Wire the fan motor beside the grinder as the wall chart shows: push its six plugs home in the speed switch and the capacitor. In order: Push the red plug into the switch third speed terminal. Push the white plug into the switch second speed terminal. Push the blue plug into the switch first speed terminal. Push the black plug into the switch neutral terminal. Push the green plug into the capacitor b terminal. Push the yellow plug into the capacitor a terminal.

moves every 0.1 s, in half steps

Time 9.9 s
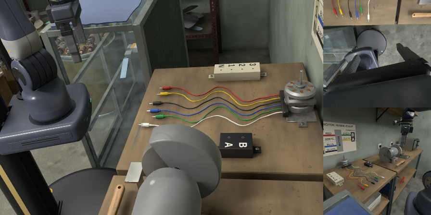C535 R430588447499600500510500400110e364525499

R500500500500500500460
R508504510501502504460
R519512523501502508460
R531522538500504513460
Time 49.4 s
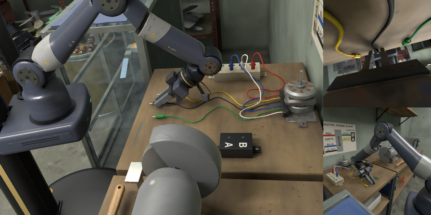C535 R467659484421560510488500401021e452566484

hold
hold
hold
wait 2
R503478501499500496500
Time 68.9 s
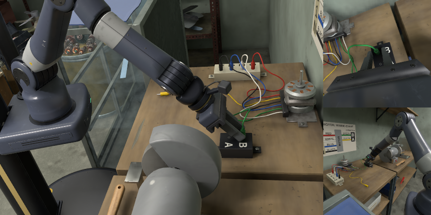C535 R526650422564576489483500402028e432550460

R491490503
R473472508
R459460517502500506500
R453458528504498518500
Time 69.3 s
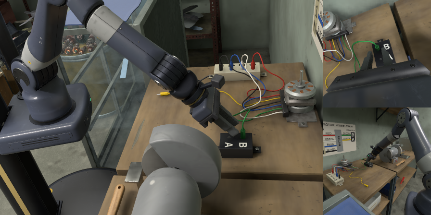C535 R522645424563577490483501402028e428546462

R450468538504498528500
R451480546504498535500
R454490553503498537500
R457496558503500537500
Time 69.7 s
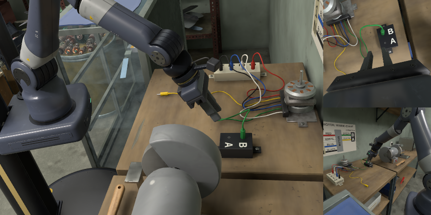C535 R511640433543590493484500401028e423540468

R460500559506500538500
R462502559506498538500
R462504559505498537500
R461502561505498537500
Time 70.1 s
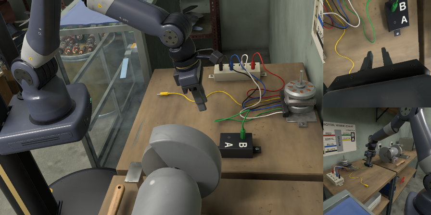C535 R504640445520598496485499401028e424540473

R461502561506498538500
R462502559506498538500
R463502561505498537500
R463502561505498537500
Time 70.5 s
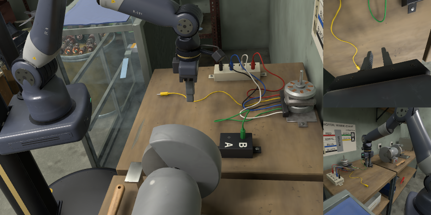C535 R495641460489599500487499401028e429542478

R464502558505498537500
R464504558505498537500
R462502559505498537500
R462502559506498538500
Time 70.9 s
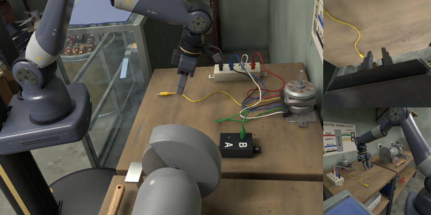C535 R487641473462592503489498401028e435547482

R464502558506498538500
R464502558505498537500
R464504558505498537500
R464510558505498537500
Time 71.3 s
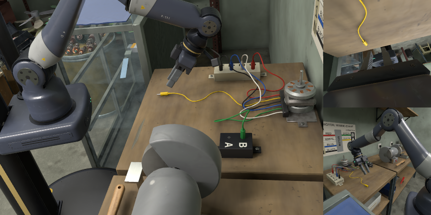C535 R479642486438578505491499400028e443553487

R466520553505498532500
R469528548505500524500
R478532534501500515500
R487530517500500506500
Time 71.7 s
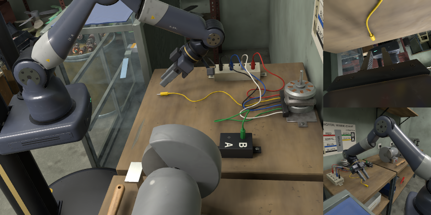C535 R474648496424565506492500400028e449561492

R495522504
R497512499
hold
R498500501
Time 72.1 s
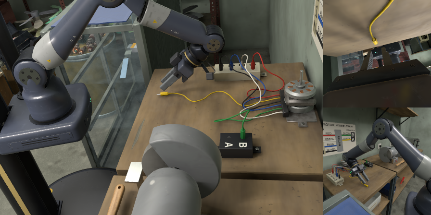C535 R473651497424564506492500400028e450562492

hold
hold
hold
R499510498
R499522496
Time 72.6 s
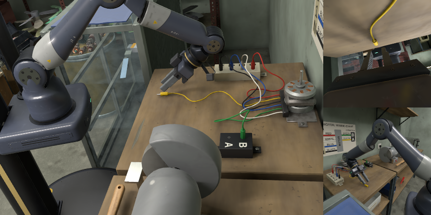C535 R473653497424564506492500400028e451563492

R499528496
R497526499
R497520499
R497514499
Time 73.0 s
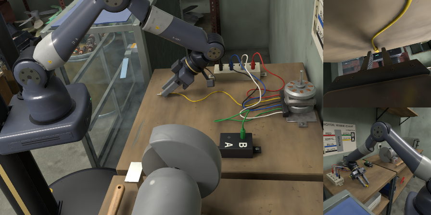C535 R473658496424564506492500400028e453566492

R499510498
R500506500
hold
hold
R498500501502500499472
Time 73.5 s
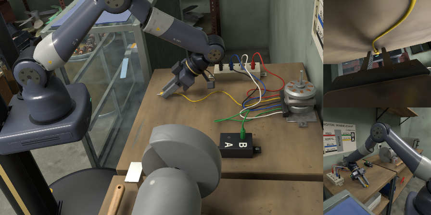C535 R473659496423564506492500400028e453567492

hold
R498500501
hold
hold
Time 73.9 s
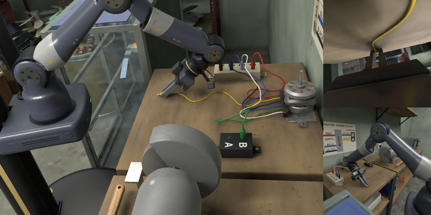C535 R473659496424564507492500400011e453567492

hold
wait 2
R500478496499502496500
R504454492499502492500
R508436482499500479500
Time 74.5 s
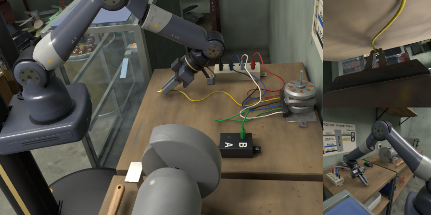C535 R474655496426566507491500400011e451563491

R514430474497500469500
R520432463496502465500
R528442454495502463500
R533460445495502463500
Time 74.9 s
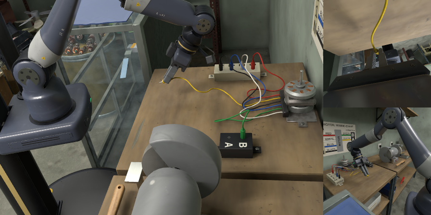C535 R478641488445583505490500401011e438548488

R536472442495502463500
R539482439495502463500
R537488438495502463500
R537490438495502463500
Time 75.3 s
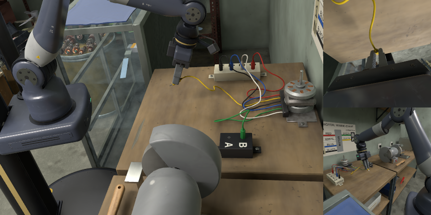C535 R487637475469595503488499401011e430542483

R535492438494502462500
R535492438494502462500
R535492438495502463500
R536494440495502463500
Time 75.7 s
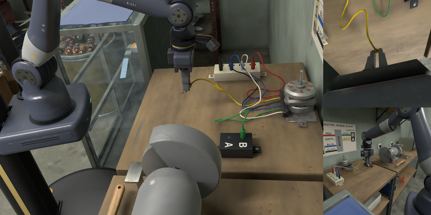C535 R495635461497600500486499401011e423538479

R535494438494502462500
R535494438494502462500
R535494438494502462500
R534496441495502463500
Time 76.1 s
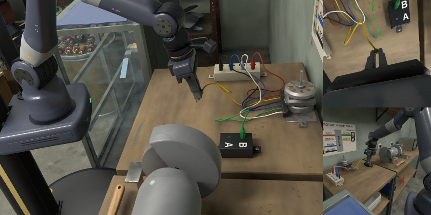C535 R503634447525597496485500401011e418536475

R534496441495500463500
R535496438494502462500
R533498439495502463500
R534506441495502463500
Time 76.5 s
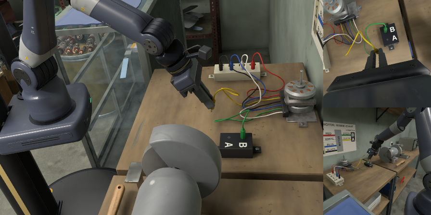C535 R510634434550586492484500401011e417536470

R532518443496502465500
R527532452497502480500
R522542466
R513538484499500498500
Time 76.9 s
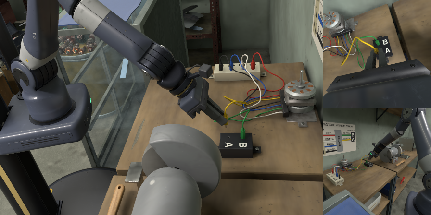C535 R517641424563577490483501401011e423542463

R505528496
R500514500
R498504501
R498500501
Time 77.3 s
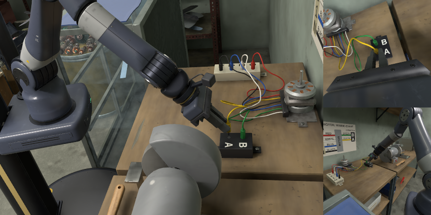C535 R517645423563577489483501401011e425544462

hold
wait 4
R498500501
R499504503
R501506502
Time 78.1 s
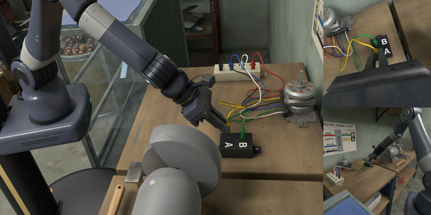C535 R517645423563577490483501401011e425544462

R501508502499500498500
R498510501
R498510501
R498508501
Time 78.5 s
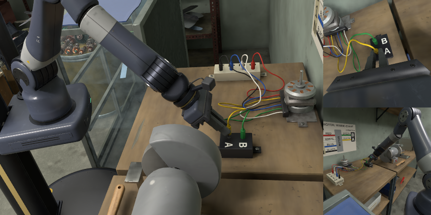C535 R518647423564576489483500401011e426545461

R498508501
R498512501
R498512501501500502500
R498514501
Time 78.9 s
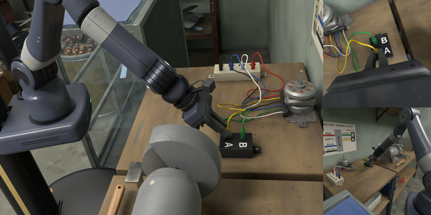C535 R518649423564576489483500401011e427546461

R499514503
R499518503501500504500
R498520501
R498522501
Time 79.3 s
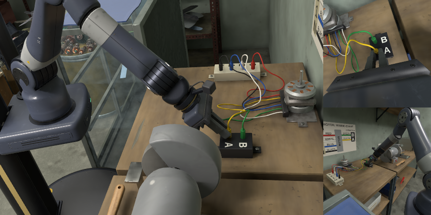C535 R518650423564576489483500402011e428546461

R498524501501500504500
R499522503
hold
hold
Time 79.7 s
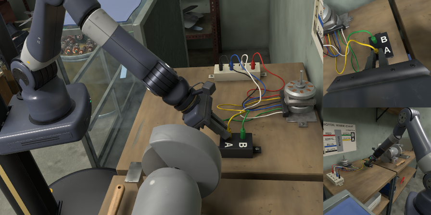C535 R518650423564576489483500402011e428546460

R499510503
R499498503503500501500
R498496501
hold
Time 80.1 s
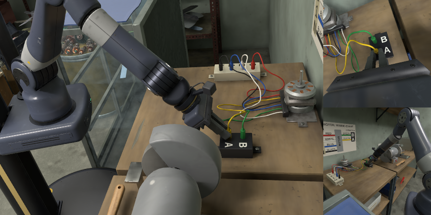C535 R518650423564576489482501402011e428546460

hold
R499496503499500498517
hold
hold
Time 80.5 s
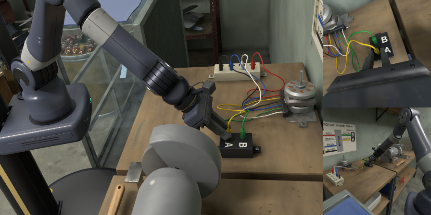C535 R518650424564576489482501402026e428546461

hold
hold
hold
R490488502
R475472503
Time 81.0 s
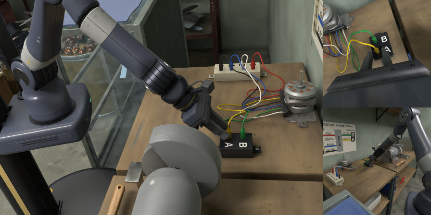C535 R516648424564576489483501402028e427545461

R462452506
R454436508
R450424508
R450416508
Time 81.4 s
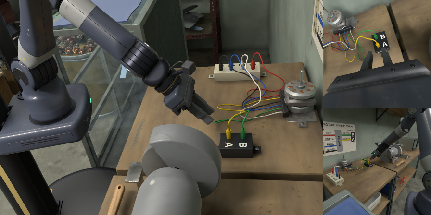C535 R506634425564576489482501402028e415536466

R458418507
R466426506
R474440503
R482454502
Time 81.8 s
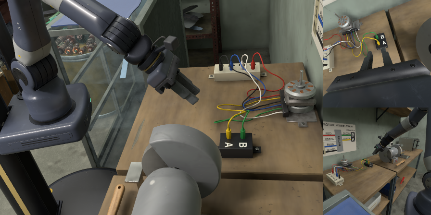C535 R499619427564576489482501402028e403530472

R488470502
R494488500
hold
hold
hold
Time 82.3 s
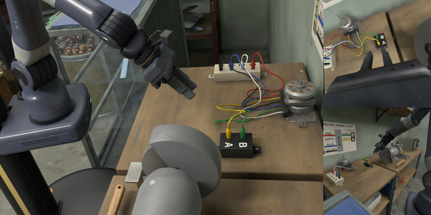C535 R498616427564576489482501402028e400529474

hold
hold
R503500501
hold
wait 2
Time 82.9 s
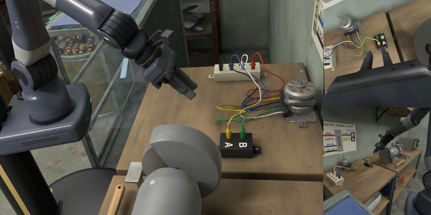C535 R499617427564576489482501402028e401529474

hold
hold
hold
hold
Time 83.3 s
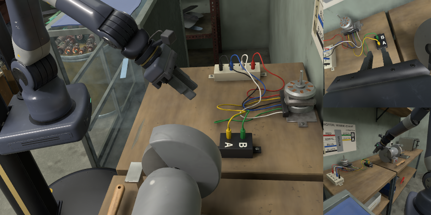C535 R499617427564576489482501402028e401529474

hold
hold
hold
hold
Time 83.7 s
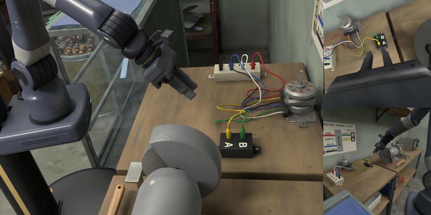C535 R499617427564576489482501402028e401529474

done
